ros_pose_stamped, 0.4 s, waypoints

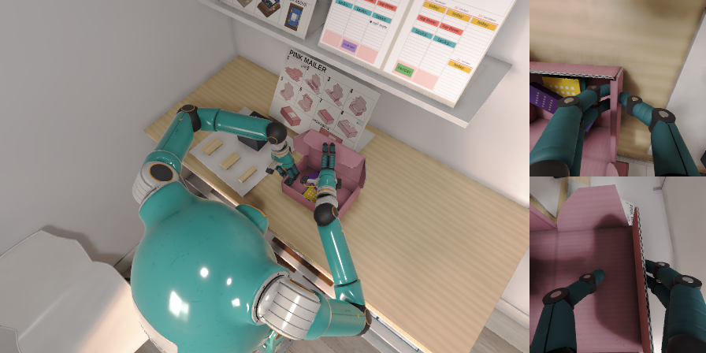R 529 13 192, 82 57 -6, 7 -1 100, 48, tips 0 -27 145, 12 38 147, -12 38 147. L 436 118 60, 0 -14 -99, -2 99 -14, 4, tips 0 9 145, 12 -13 147, -12 -12 146. Base. Camera -91 -382 1190, 35 42 -84, 66 -74 -9
right_pose: {position: {x: 0.5287, y: 0.0127, z: 0.1921}, orientation: {x: 0.350, y: 0.637, z: 0.617, w: 0.302}}
right_gripper: {position: 0.0480}
right_thumb: {thumb_x: 0.0000, thumb_y: -0.0267, thumb_z: 0.1445}
right_index: {index_x: 0.0115, index_y: 0.0384, index_z: 0.1465}
right_middle: {middle_x: -0.0115, middle_y: 0.0384, middle_z: 0.1471}
left_pose: {position: {x: 0.4358, y: 0.1175, z: 0.0603}, orientation: {x: 0.010, y: -0.997, z: 0.072, w: 0.000}}
left_gripper: {position: 0.0045}
left_thumb: {thumb_x: 0.0000, thumb_y: 0.0089, thumb_z: 0.1449}
left_index: {index_x: 0.0115, index_y: -0.0128, index_z: 0.1465}
left_middle: {middle_x: -0.0115, middle_y: -0.0125, middle_z: 0.1465}
base: {forward: 0.0000, left: 0.0000, turn_left: 0.000}

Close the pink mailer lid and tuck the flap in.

right_pose: {position: {x: 0.5074, y: 0.0122, z: 0.1689}, orientation: {x: 0.411, y: 0.668, z: 0.574, w: 0.236}}
right_gripper: {position: 0.0487}
right_thumb: {thumb_x: 0.0000, thumb_y: -0.0343, thumb_z: 0.1451}
right_index: {index_x: 0.0115, index_y: 0.0322, index_z: 0.1464}
right_middle: {middle_x: -0.0115, middle_y: 0.0305, middle_z: 0.1461}
left_pose: {position: {x: 0.4361, y: 0.1180, z: 0.0613}, orientation: {x: 0.010, y: -0.997, z: 0.072, w: 0.000}}
left_gripper: {position: 0.0000}
left_thumb: {thumb_x: 0.0000, thumb_y: -0.0051, thumb_z: 0.1378}
left_index: {index_x: 0.0115, index_y: -0.0015, index_z: 0.1421}
left_middle: {middle_x: -0.0115, middle_y: -0.0013, middle_z: 0.1421}
base: {forward: -0.0001, left: -0.0002, turn_left: 0.000}
